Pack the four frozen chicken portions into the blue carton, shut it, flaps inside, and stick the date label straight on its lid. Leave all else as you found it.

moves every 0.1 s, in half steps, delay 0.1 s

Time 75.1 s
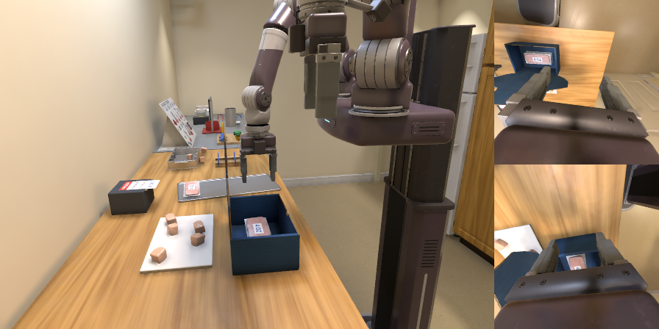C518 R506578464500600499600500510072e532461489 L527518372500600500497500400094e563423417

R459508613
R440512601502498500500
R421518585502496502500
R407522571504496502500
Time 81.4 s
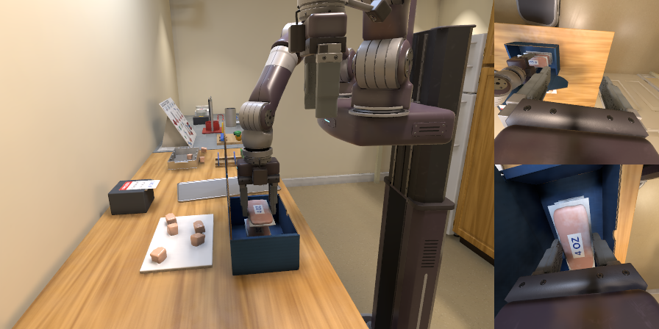C518 R504586422500600500600500509058e535484466 L527518372500600500497500400094e563423417

R500532502
R502524502
R502512502
hold
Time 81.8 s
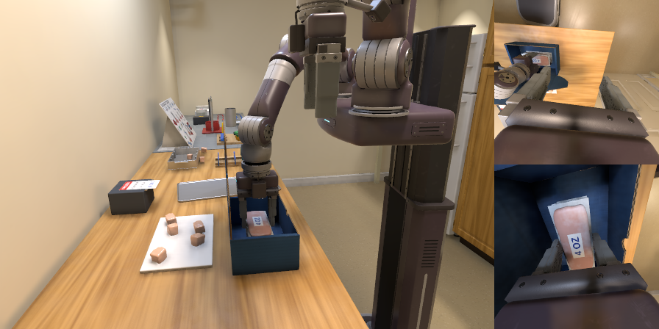C518 R504593422500600500600500509058e534490466 L527518372500600500497500400094e563423418

hold
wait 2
R504498502500500500514
hold
R502498502
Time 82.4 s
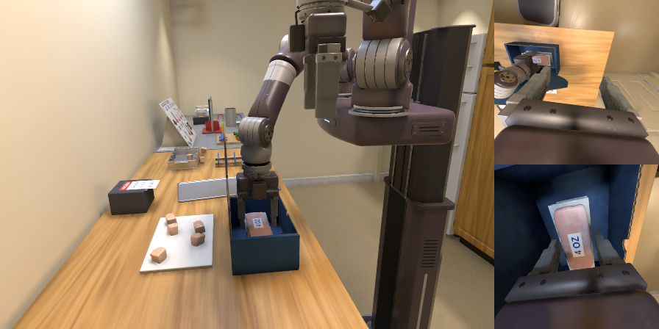C518 R504593422500600500600500509072e534491465 L527518372500600500497500400094e563423417

hold
R502494502
R504466502
R507438507
R515426532
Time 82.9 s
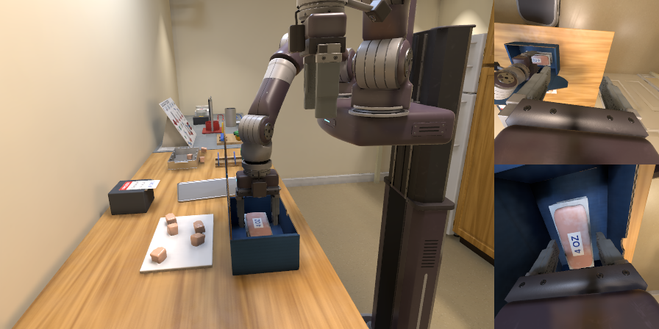C518 R504591422500600500600500509072e534488466 L527518372500600500497500400094e563423417

R522428562
R527446591
R532466608
R531476614
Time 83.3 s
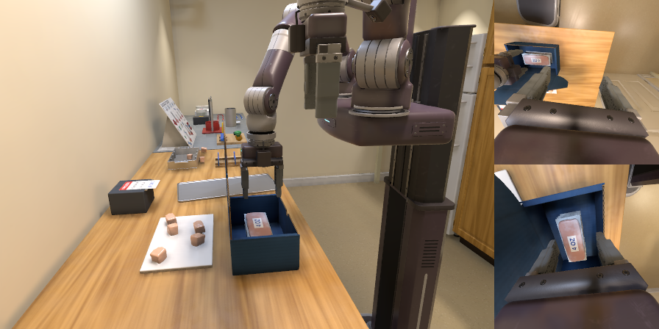C518 R508577433499600499600501509072e537469474 L527518372500600500497500400094e563423417

R529480609
R525482589
R520486566
R510494537
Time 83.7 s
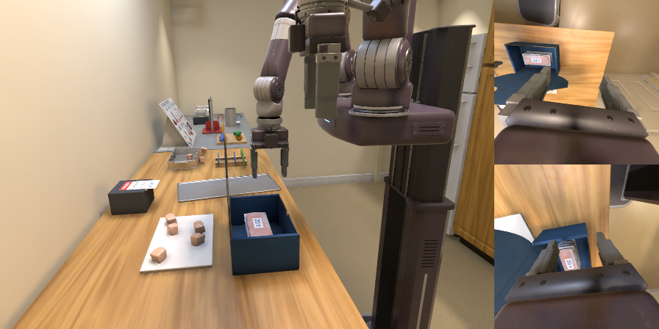C518 R514572456499600499600501509072e540457486 L527518372500600500497500400094e563423417

hold
hold
hold
B500501500
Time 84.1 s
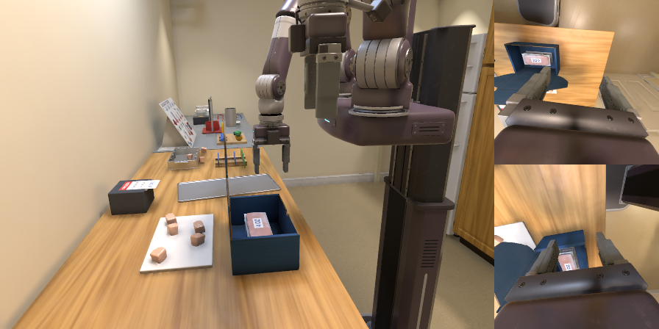C518 R515571460500600500600500509072e540455488 L527518372500600500497500400094e563423417

B497506502
B491517506
B484529511
B478539514
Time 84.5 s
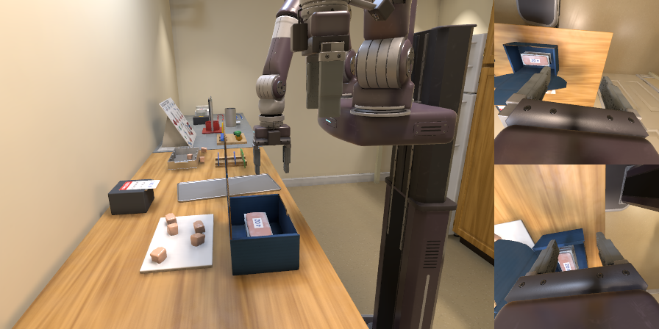C518 R516572458500600499599500510072e542455484 L528517369501600500498500400094e565423414

B474546517
B471551519
B470553519
B471551518
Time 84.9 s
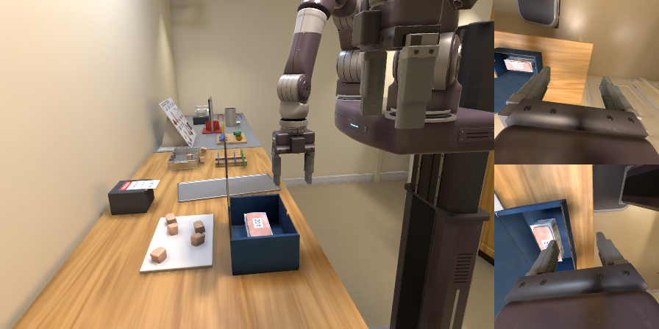C518 R529571432500600500599500515072e553455462 L546518345500600500503500400094e579423393

B474547517
B478540515
B483531512
B489519507
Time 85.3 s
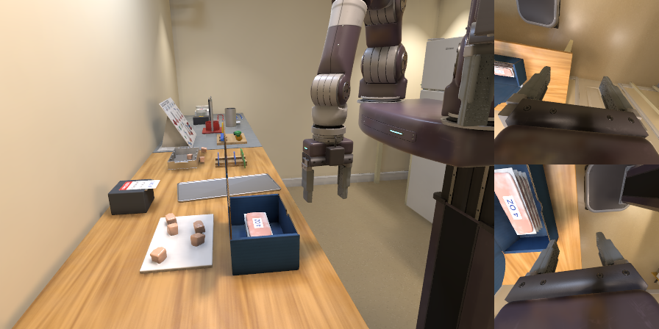C518 R543571408500600500598500520072e565455439 L564518321500600501508501400094e595423372

B496508503
hold
hold
hold
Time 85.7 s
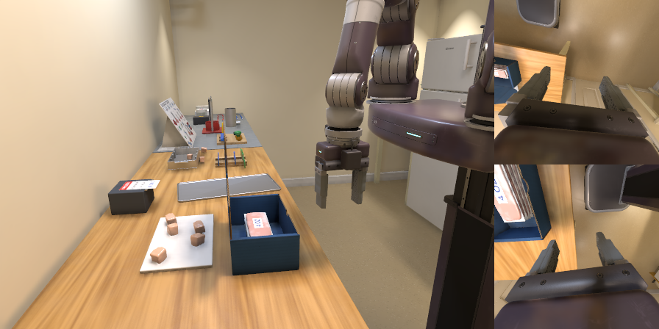C518 R546571403500600500598500522072e568455433 L569518316500600500509500400094e600423367

hold
hold
hold
hold
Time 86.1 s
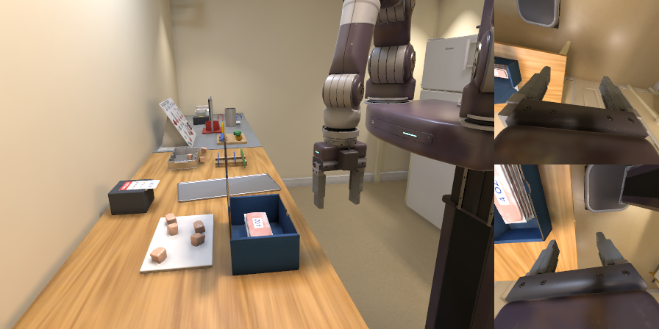C518 R546572402500600500598500522072e568455433 L568518316500600500509500400094e599423366

hold
hold
R487496513492500506460 L480506508490508506460
R469492528482502516460 L456514513478518514460
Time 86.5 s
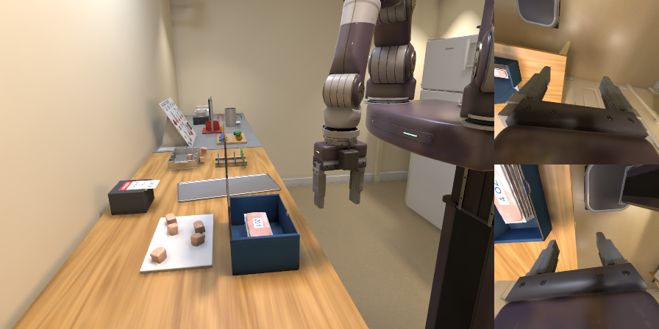C518 R546571403500600500598500522072e568455433 L568518317500600500509500400094e599423366

R451488544474504523460 L436520522470526522460
R441486554471506528488 L419522531465530527476
R433484563474508535500 L408524537464532531500
R429482568477508538500 L400528543468534534500
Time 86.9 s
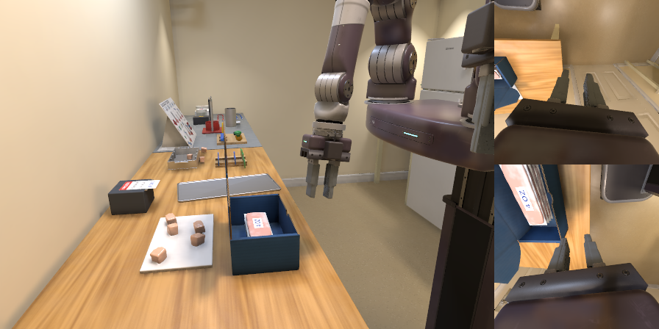C518 R536569411484597482597519517030e567451443 L555523320485597481493480402030e599423371

R426480575481510539500 L396530552472536535500
R425480579487514538500 L392530562476536535500
R430480583494516536500 L393530574480534532500
R434480585497518532500 L397532585488536528500
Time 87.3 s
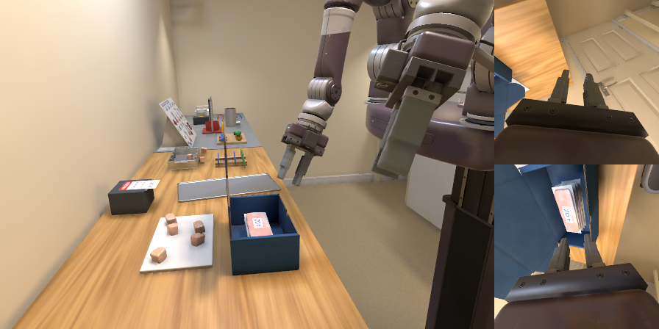C518 R520566426456585471588547505030e565451455 L533529330455584469477456413030e593425371

R435478586497516524500 L406530588503540525500
R440474585493514515500 L419530588518544520500
R445470580485506503500e471488563 L436530584526548510500e463518483
R451468573477498491500 L454528576531548497500
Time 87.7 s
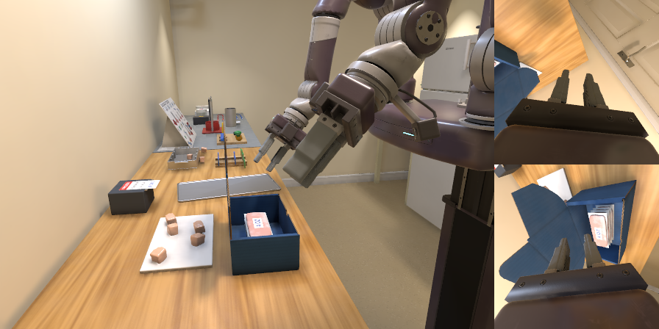C518 R506561444439575473579561493030e562452466 L512536348435574485462450422030e579432369

R463470563479492477500 L469524565530548486500
R471472555483486467500e480482534 L477522556527546479500e438514466
R477476546486482464500e502498529 L479522549524546475500e441522470
R482478543486480462500 L484520546522546474500
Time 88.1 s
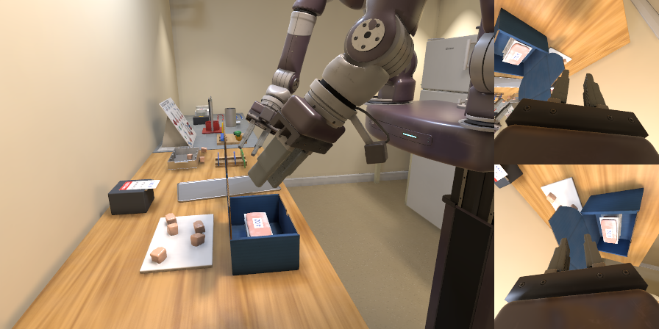C518 R497554457453578458588547489030e555447480 L503542362443579523433471432030e568436363

R486484536485480460500 L485518540520548476500
R479486528485480460500 L480516534517548477500
R470490522484478463500 L473516529517550481500
R464490516483480467500 L470512524517550487500
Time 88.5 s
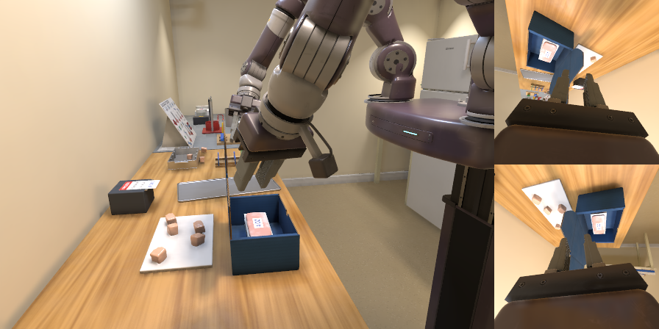C518 R491550465483581444598519499030e545450489 L498546371471581551409494458030e555446359

R463492510487486475500 L470508514513542497500
R465496502493492486500 L470506506507530506500
R480498498497496495500 L481502502503516507500
R497498497498500500500
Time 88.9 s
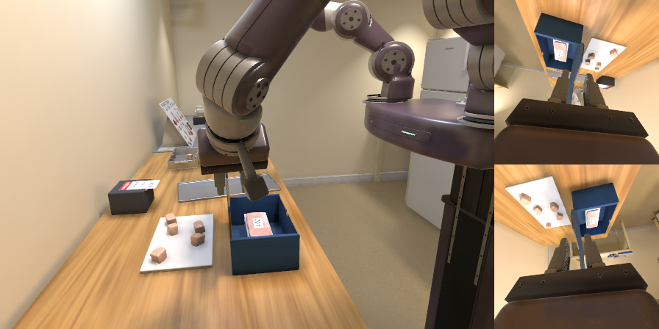C518 R482549468506577436600500509030e534463493 L491549375494577563401501488030e545460357

R503498497e487492501 L504496501502500502500e498506500
hold
hold
R500498500 L500500500
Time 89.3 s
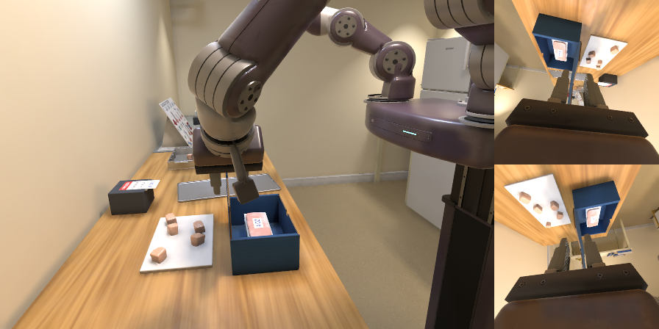C518 R482549468506576436600500509030e532462493 L490549375494577564400500491030e544461356

hold
hold
R504496499 L504496499
R504496499 L506496499
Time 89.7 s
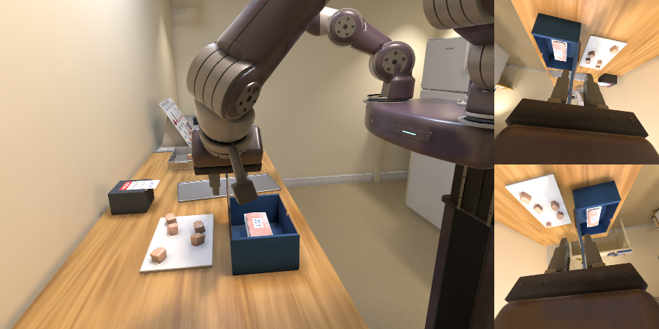C518 R481549468506576436600500509030e532462493 L490549375494577564400500490030e544461356

hold
hold
hold
R505518479 L501516521
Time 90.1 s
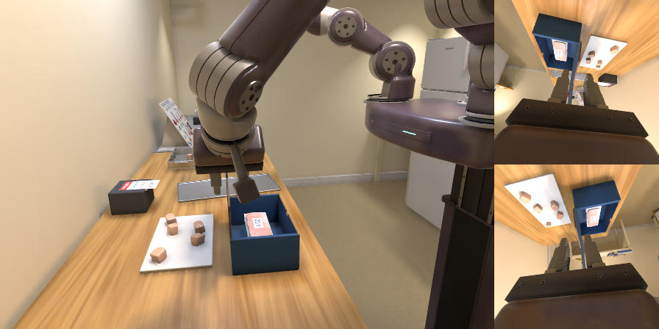C518 R481549467506576436600500509030e532462493 L490549375494577564400500490030e544461356

R508536457 L499534539
R507544452 L499542543
R506544456 L497542540
R504540462 L500540535
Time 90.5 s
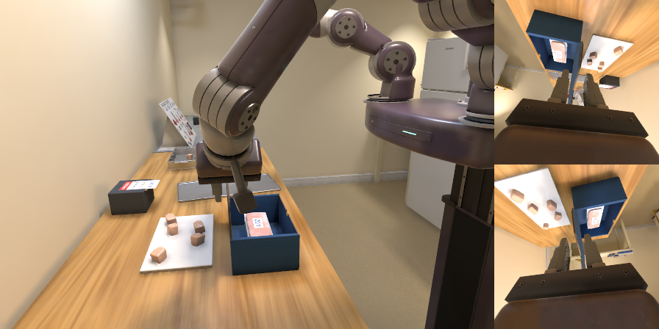C518 R482557459506576436600500509030e530465489 L490556382494577564400500490030e542463359

R505536468 L501534531
R504520482 L502520519
R503504495
hold
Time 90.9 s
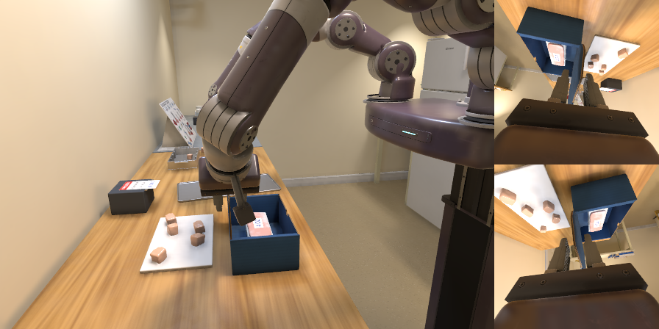C518 R483563453506576436600500509030e528469486 L489563388494577564400500490030e539468362

L502496498500502500500
hold
L502498500500500500500
hold
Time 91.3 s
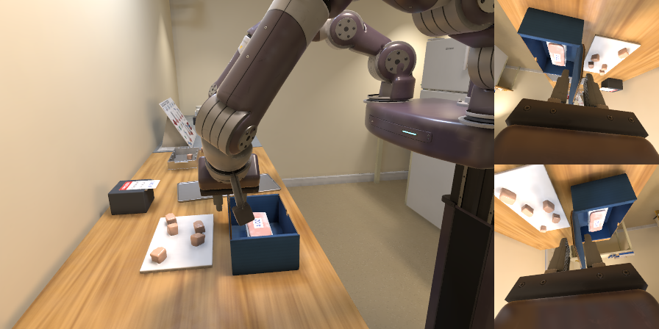C518 R483563453506576436600500509030e528469486 L489562387494577564400500491030e539468362

hold
R504498501500500500478 L502498498500500500478
hold
hold
L504498501
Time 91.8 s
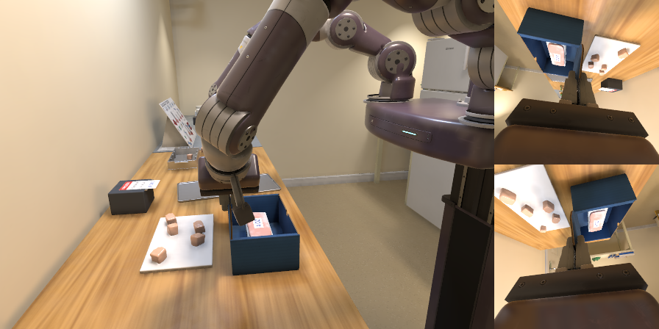C518 R483563454506576436600500509007e528469486 L489562387494577564400500491007e539468362

R502498500500504500500 L504498501500496500500
R503498503500512500500 L502500500500490500500
R506498501500520500500 L506500501500482500500
R510498502500528500500 L510500502500472502500
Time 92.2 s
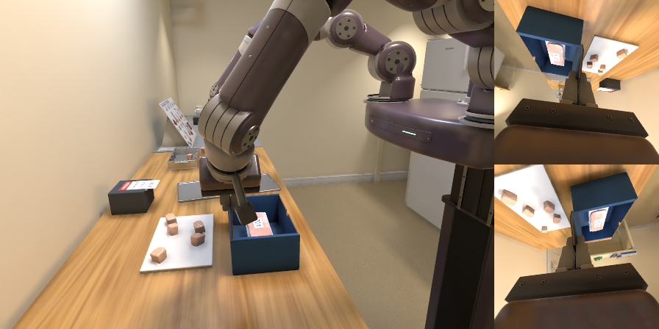C518 R483563454503576436600500505007e528468486 L489562387492577564401500487007e539467362

R512498501500534500500 L512500503500466500500
R512498501500538500500 L513500505500464500500
R513498499500538500500 L513500505500462500500
R513498497500538500500 L515500507500462500500
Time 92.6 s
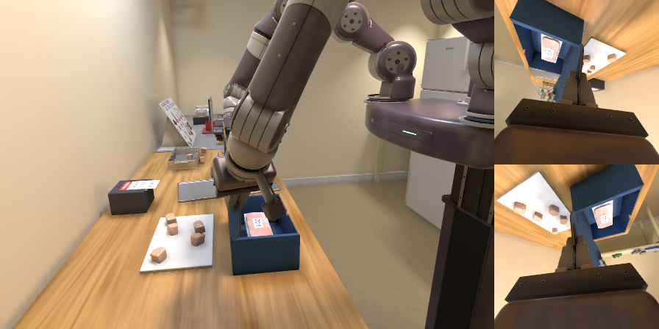C518 R485563454488576437598500481007e532462486 L491562388476576560407500464007e543461363

R513498495500538500500 L513500507500462500500
R512498494500538500500 L512500509500462500500
R512496492498538500500 L512500511500464500500
R512496492498538500500 L512498511500464500500
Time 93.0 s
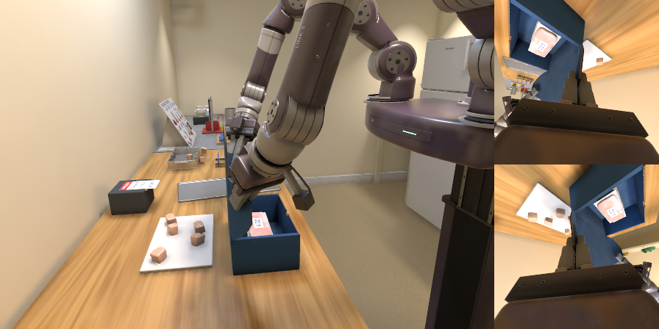C518 R487563453470577443589500454007e537457484 L493563389460576550421500438007e547456366

R510496492500538500500 L510498512500462500500
R510496492500538500500 L508498512500462500500
R508496490500538500500 L508498512500464500500
R507496487500538502500 L507498514500464500500
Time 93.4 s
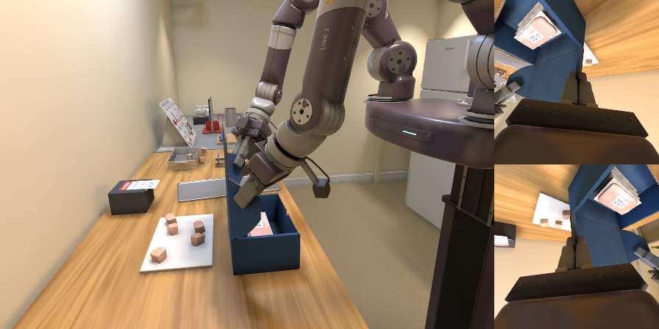C518 R490563452455577454571500430007e542454478 L495563391447577537443500418007e550453372

R507498487500536502500 L507500514500464500500
R507498487500536500500 L505498513500464500500
R507496487500536500500 L505498515500464500500
R505496487500538500500 L503498515500464502500
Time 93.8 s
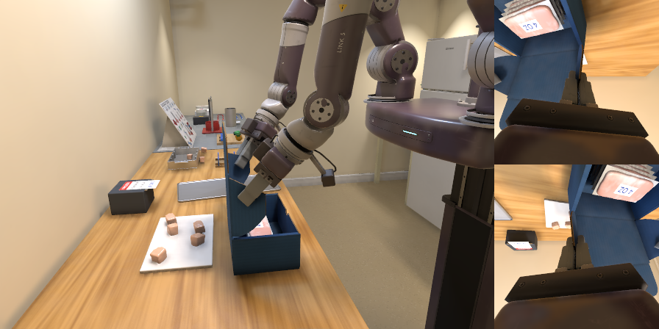C518 R491563449444577469548500412007e547453471 L497563393439577521468500405007e552452381

R505498487500538502500 L503498515500464502500
R505498487500536502500 L505500515500464502500
R511502486497534505500 L508504518501464506500
R522508486495534511500 L518510518502466511500
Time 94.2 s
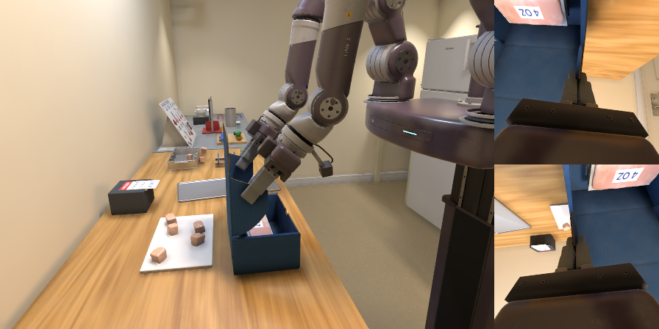C518 R493563447437577487521500402007e550453462 L498563395436576502496500400007e554452391

R533520491496526518500 L531522515500474516500
R540532497495512523500 L539534511501488525500
R539542499494502525500 L539542509500498527500
R533548497496498528500 L533548507500502527500
